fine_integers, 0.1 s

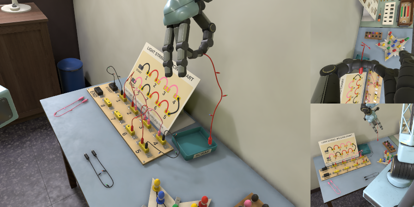R 577 -382 479, 8 -55 -83, -93 27 -26, 0, tips 0 -12 159, 30 108 170, 0 6 162, -30 107 170. Base. Camera -15 -559 751, 70 36 -61, 52 -85 9
57733,-38161,47927,15923,-22784,7470,0,0,-1184,15895,3034,10824,16952,0,638,16208,-3034,10725,16964,0,0,0

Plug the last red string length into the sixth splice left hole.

55162,-33927,47843,15801,-20449,9228,0,0,-688,15595,3034,11324,16552,0,-165,15709,-3034,11325,16564,-10,-1,-2
